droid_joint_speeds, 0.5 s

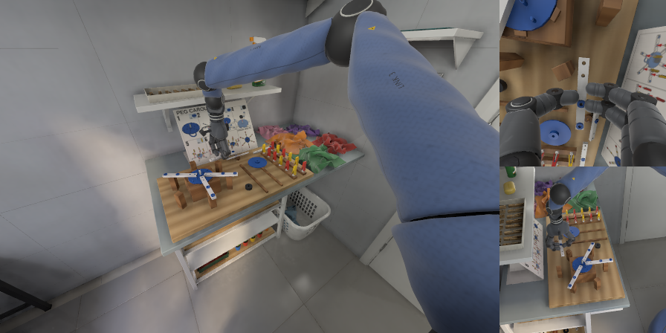R joints 119 13 -119 85 -71 30 135, 845 1 92, 0 0 -100, 90 43 0, 9, tips 0 -17 158, 15 14 160, -15 14 160. Torso joints 484. Base. Head -10 35. Camera 144 -18 516, 80 -14 -58, -17 -99 0

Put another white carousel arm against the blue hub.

[0.13, -0.01, 0.06, 0.29, 0.07, 0.03, -0.44, 1.00, 0.000, 0.000, 0.000, 0.000, 0.000, 0.000, 0.000, 0.000, 0.000, -0.003, 0.000, 0.000, 0.000, 0.00, 0.00]
